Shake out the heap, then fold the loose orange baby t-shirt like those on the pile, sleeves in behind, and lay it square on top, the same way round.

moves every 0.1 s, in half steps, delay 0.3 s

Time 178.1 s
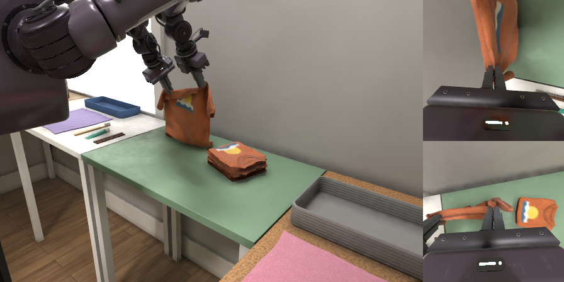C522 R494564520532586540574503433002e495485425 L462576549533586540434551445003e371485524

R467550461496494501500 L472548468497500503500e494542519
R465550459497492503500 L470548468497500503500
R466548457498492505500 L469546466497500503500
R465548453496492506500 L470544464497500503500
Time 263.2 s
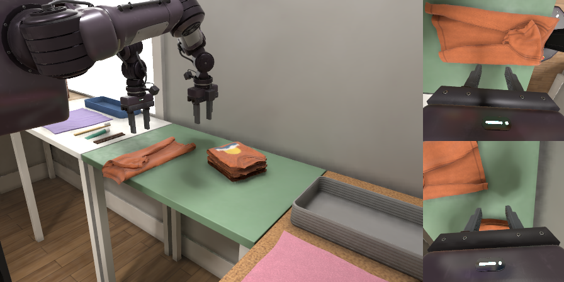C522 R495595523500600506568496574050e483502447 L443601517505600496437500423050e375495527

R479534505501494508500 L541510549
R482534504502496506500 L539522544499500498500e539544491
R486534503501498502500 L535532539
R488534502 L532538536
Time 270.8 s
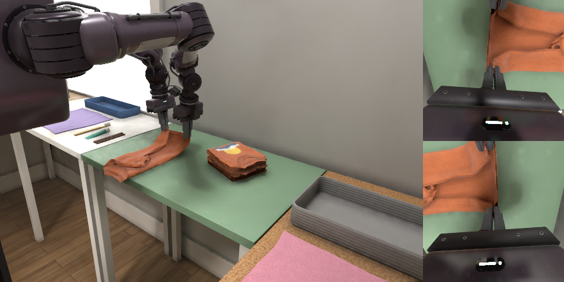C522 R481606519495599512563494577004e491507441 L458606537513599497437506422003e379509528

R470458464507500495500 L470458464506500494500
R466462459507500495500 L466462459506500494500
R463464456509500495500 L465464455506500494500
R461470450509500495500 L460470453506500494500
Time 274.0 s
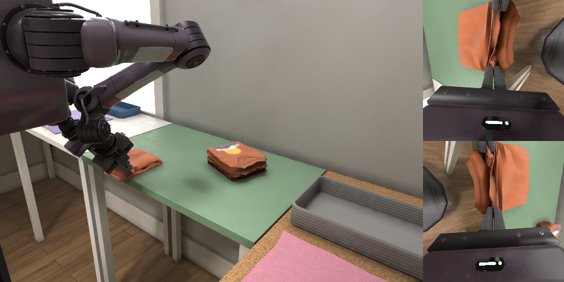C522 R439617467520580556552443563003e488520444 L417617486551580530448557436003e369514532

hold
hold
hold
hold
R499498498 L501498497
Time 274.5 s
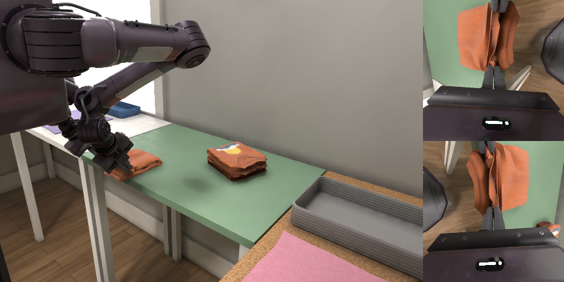C522 R439617468520580556552443563003e488519444 L417617486551580530448557436003e369514532

R501498502 L503498501 B498500500
R504498505 L506500504 B496500500
R506498504 L506498506 B494500500
R507498508 L510498509 B492500500
R510498511 L513498512 B490500500
R512498515 L513498514 B489500500
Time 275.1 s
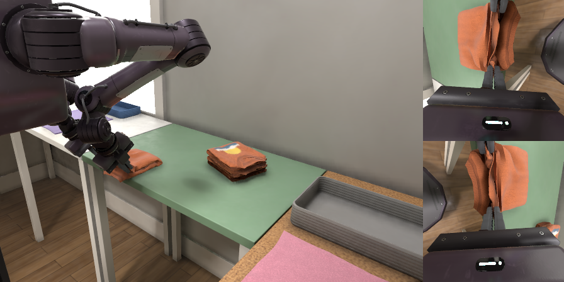C522 R439617468520580556552443563003e488517443 L417617486551580530448557436003e368513531

R514498516e501464496 L515498518 B488500500
R515498518 L517500519e503480497 B487500500
R515498520 L518498521e503478497 B486500500
R518498521 L518498521 B485500500
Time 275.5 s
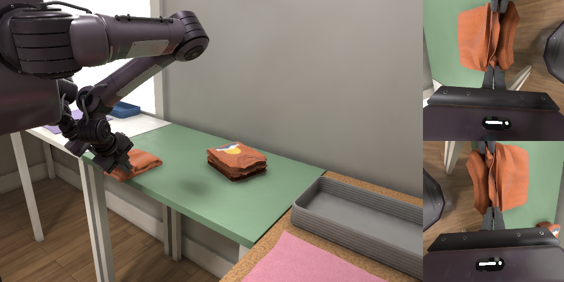C522 R439617468520580556552443563003e486512438 L417617486551580530448557436003e365511527

R519498523 L520498521 B484500500
R519498523 L521498522 B484500500
R518498521 L519498523 B484500500
R519498523 L519498523 B484500500
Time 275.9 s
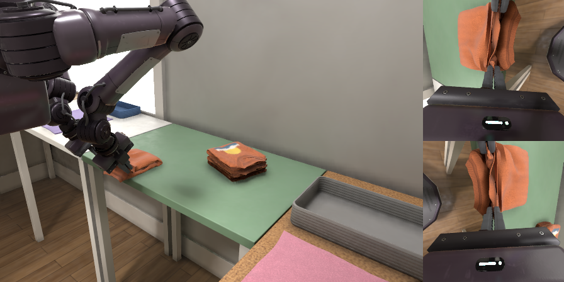C522 R439617468520580556552443563003e482506431 L417617486551580530448557436003e361507522

R518498521 L518500521e503486497 B485500500
R517498519 L517500519 B486500500
R517498517e501486496 L517498519 B487500500
R514500516e497486499 L514498516 B488500500
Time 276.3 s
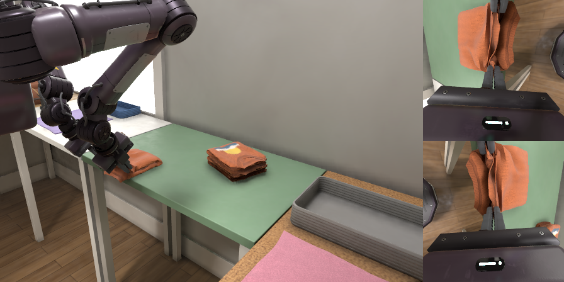C522 R439617468520580556552443563003e479503424 L417617486551580530448557436003e356505516

R510498516 L512498515 B490500499
R508498512 L510498511 B491500499
R507498508 L507498508 B493500500
R506500506 L506500506 B495500501
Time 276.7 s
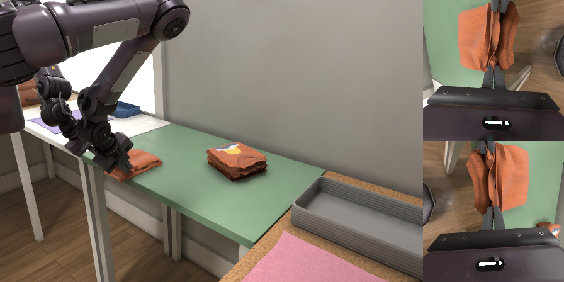C522 R439617468520580556552443563003e475501420 L417617486551580530448557436003e353504512

R505500502 L503500503 B497500500
hold
R499498498
L499498498
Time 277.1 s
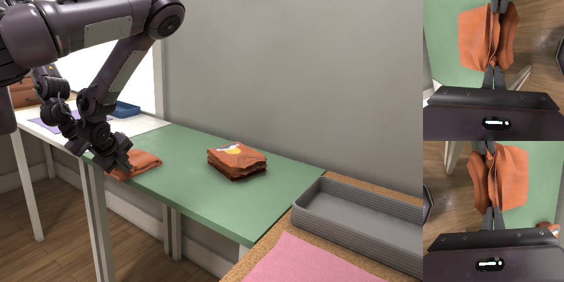C522 R439617468520580556552443563003e474500417 L417617486551580530448557436003e351503510

hold
L499498498
hold
hold
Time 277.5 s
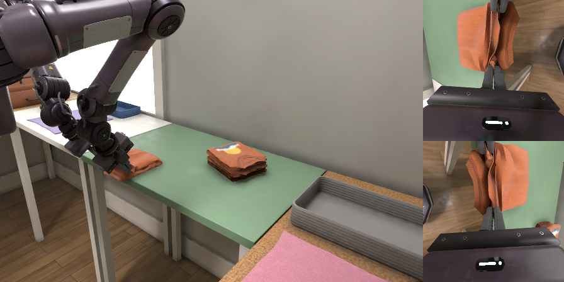C522 R439617467520580556552443563003e474500417 L417617486551580530448557436003e351503510

R499500496510500492500e506520500 L499498496510500492500e492518503
R496500495518498485500e509540501 L497498492517500483500e491532505
R496498495520498485500 L495500491519500483500e480544509
R496498495518500485500 L499500490516502486500e462564513
R494500496514500487500 L499502492514502487500e446582508
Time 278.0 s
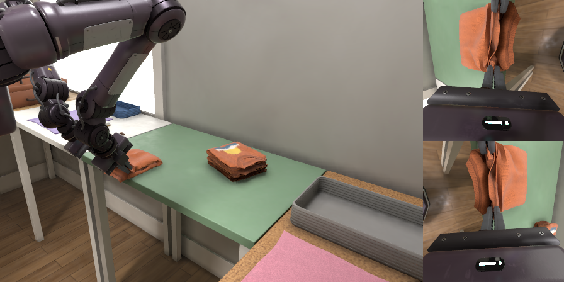C522 R439617467523576561549436560003e475505417 L417617485556575535451564440003e350507511

R494500496513500489500 L496500495514500487500e449588501
R496498495513500489500e491522512 L495498498512500487500e470584493
R495500493512500492515 L497498499513500489515e485574488
L499498498
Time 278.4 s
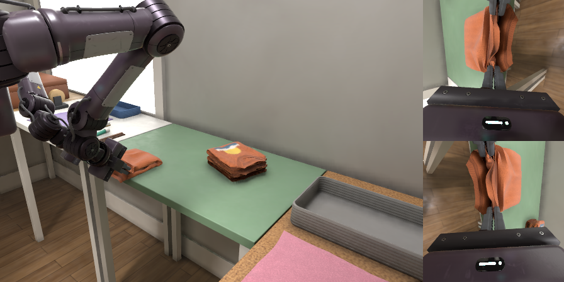C522 R438617466530565569542426552003e473510420 L416617484562566543457574448003e339524513

R501500497504500499500
hold
hold
L499498498
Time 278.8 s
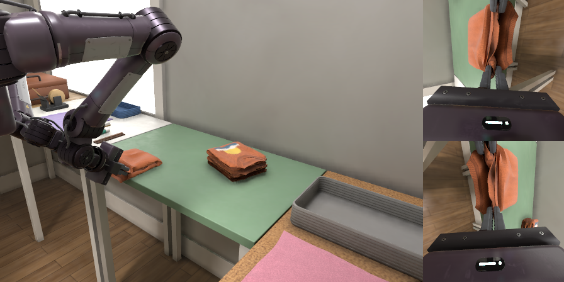C522 R438617466532560573539421548010e472513422 L416617484564561546461578452018e338533511

hold
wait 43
Le493508498
Le489512498
R497498497 L496498495e484514497
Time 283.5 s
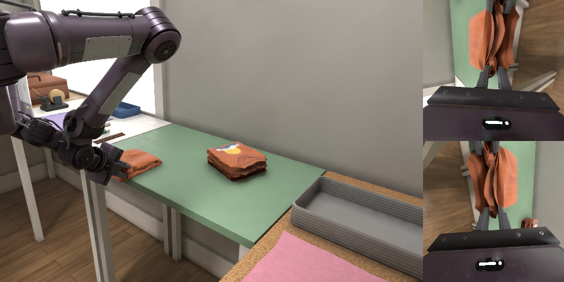C522 R438617466532560573539421548018e472513422 L416617484565561546461578452018e338533511

R496498495 Le482518496
R495498493 L495498493e486514496
R493496492 L494496489e490516495
R492494488 L489494487e494514496
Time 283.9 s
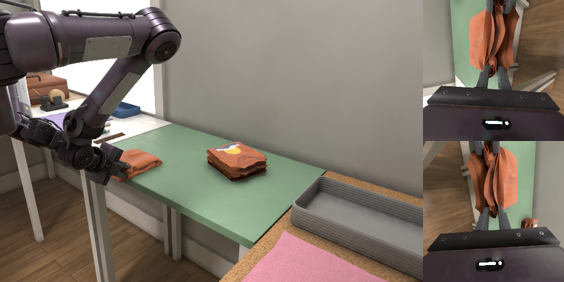C522 R438617465532560573539421548018e472514422 L415617484565561546461578452018e336535511

R488492483 L487492481e502514495
R485490480500500500532 L486490477502500499532e504520494
R482488479 L485488476e510522492
R483490483500500500540 L488490479500500500540e510516492
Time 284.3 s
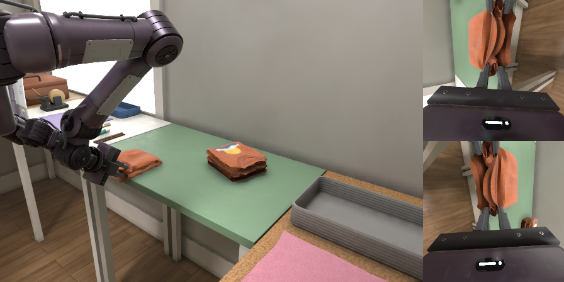C522 R436616463532560573539421548018e474516420 L414616481565561546461578452018e335538510

R487494488500500500540 L492496484500500500540e504514494
R492498494500500500540 L496500489500500500540e497520491
R495504498500500500540 L499502492500500500540e490520491
R496508499502500499540 L501506496500500500540e488516491
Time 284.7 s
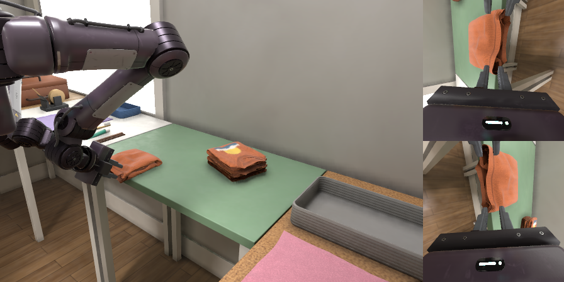C522 R433614460532560573539421548038e478521415 L411615477565561546461579452018e337542508

R496512501502500499538 L501512497500500500540e487514492
R499514503 L500514500500500500540e483512493
R501514504 L500514500500500500540e482510496
R503512503 L502512499500500500538e484508497
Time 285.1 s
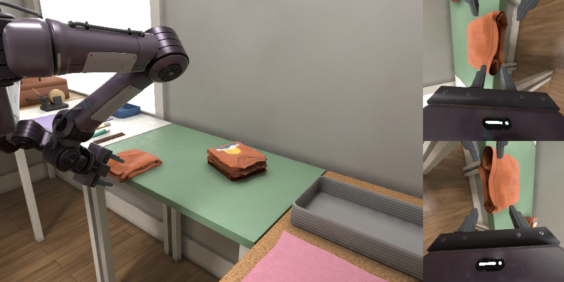C522 R432616460532560573539421547081e476522417 L412616477565561546461579452045e335546507

L502506499e490504497
L499500498
hold
hold
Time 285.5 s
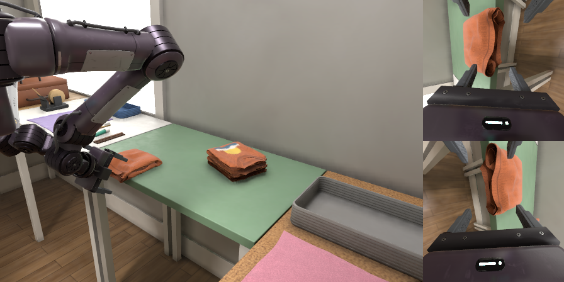C522 R432619461532560573539421547096e474522420 L412619477565561547461579452084e332548506

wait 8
R498500501 L500498500 B499499500
R499500504 L499498504 B498498500
R498498507 L498498507 B496497500
R500498511500500500500 L498498507 B495496500
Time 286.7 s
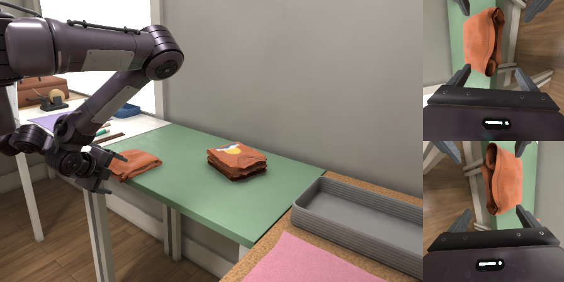C522 R432619461532560573539421547096e474522419 L412619477565561546461578452096e332548506

R501498515 L500498511 B493495500
R500498517 L499498515 B492494500
R498498520 L498498520 B491493500
R499498522 L499498522 B491492500
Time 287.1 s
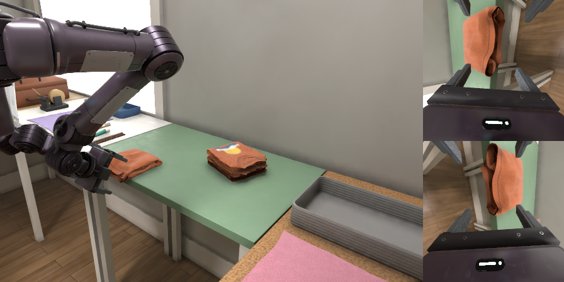C522 R432619461532560573539421548096e474522417 L412619478565561546461578452096e329546504

R500498525 L500498523 B490491500
R498498526 L500500525 B489490500
R499498528 L498500526 B488490500
R499498528 L498498526 B488490500
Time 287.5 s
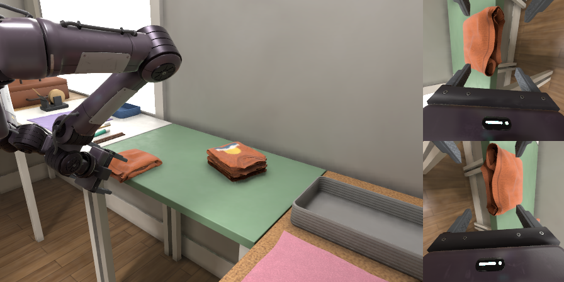C522 R432619461532560573539421548096e473522412 L412619478565561547461579452096e323542500

R500498530 L499498528 B488490500
R500498530 L500498530e484478503 B488490500
R500498530 L498498530 B488490500
R499498528 L499498528 B488490500
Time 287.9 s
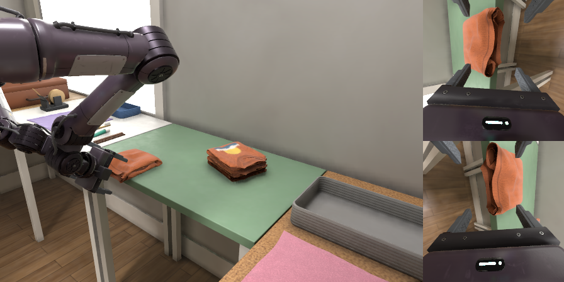C522 R432619461532560573539421548096e472522407 L412619477565561547461579452096e318538493

R498500526 L498500526 B488490501
R500498523 L500498525 B489491500
R500498523e487494511 L500498523 B490492500
R500498523 L499498522 B491492500
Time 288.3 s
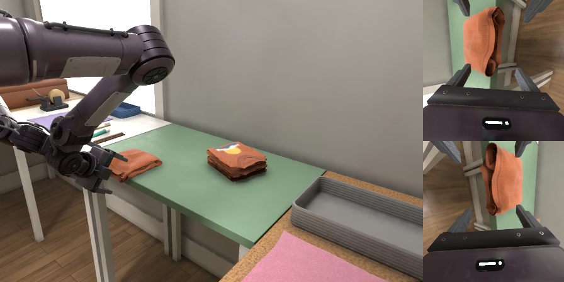C522 R432619461532560573539421548096e470522401 L412619477565561547461579452096e314535486

R499498522 L498500520 B491493500
R499498515 L500498517 B492494500
R500498511 L500498513 B494495500
R499498509 L499498509 B495496500
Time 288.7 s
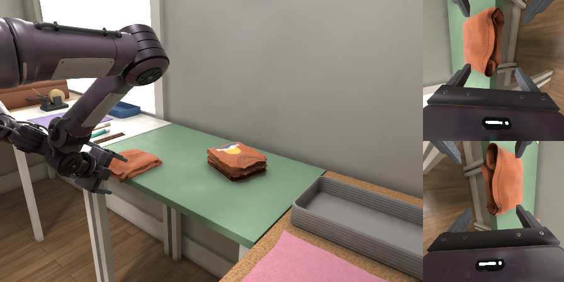C522 R432619461532560573539421548096e468521398 L412619477565561547461579452096e312533481

R501500508 L501498508 B496497500
B498498500
hold
L501500497
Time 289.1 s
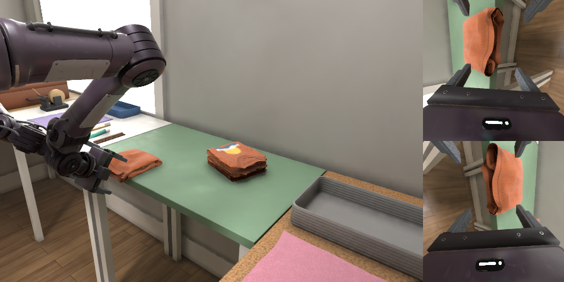C522 R432619461532560573539421548096e468521395 L412619477565561546461579452096e311532478

hold
hold
L499498496
R499498498
